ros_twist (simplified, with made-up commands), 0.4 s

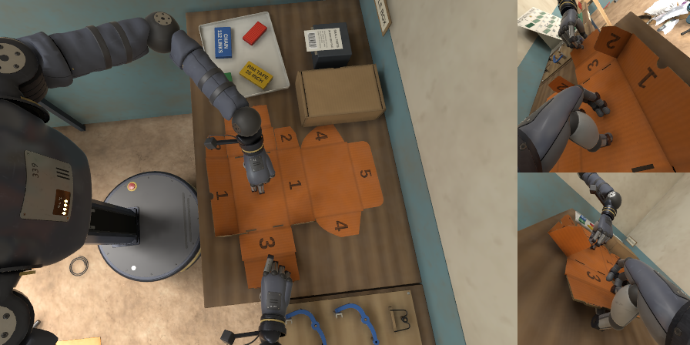R 530 -222 34, 10 42 -90, 19 88 43, 28, tips 16 17 106, 16 77 107, 6 44 74, -10 40 66, -22 39 59. L 517 40 17, 2 1 -100, -17 99 1, 33, tips 8 -19 124, 23 -65 124, 7 -68 125, -10 -41 62, -22 -40 56. Base. Camera 505 -149 902, 3 23 -97, 99 -12 0

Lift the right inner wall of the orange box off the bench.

right_twist: {linear: {x: -0.004, y: 0.054, z: 0.105}, angular: {x: 0.00, y: 0.01, z: 0.00}}
right_gripper: {position: 0.028}
right_thumb: {thumb_x: 0.000, thumb_y: 0.000, thumb_z: 0.000}
right_index: {index_x: 0.000, index_y: 0.000, index_z: 0.000}
right_middle: {middle_x: 0.000, middle_y: 0.000, middle_z: 0.000}
right_ring: {ring_x: 0.000, ring_y: 0.000, ring_z: 0.000}
right_little: {little_x: 0.000, little_y: 0.000, little_z: 0.000}
left_twist: {linear: {x: 0.000, y: 0.000, z: 0.000}, angular: {x: 0.00, y: 0.00, z: 0.00}}
left_gripper: {position: 0.017}
left_thumb: {thumb_x: 0.000, thumb_y: 0.005, thumb_z: 0.000}
left_index: {index_x: 0.000, index_y: 0.000, index_z: 0.000}
left_middle: {middle_x: -0.003, middle_y: -0.002, middle_z: 0.000}
left_ring: {ring_x: 0.000, ring_y: 0.000, ring_z: 0.001}
left_little: {little_x: -0.001, little_y: -0.001, little_z: -0.004}
cmd_vel: {linear: {x: 0.000, y: 0.000}, angular: {z: 0.000}}
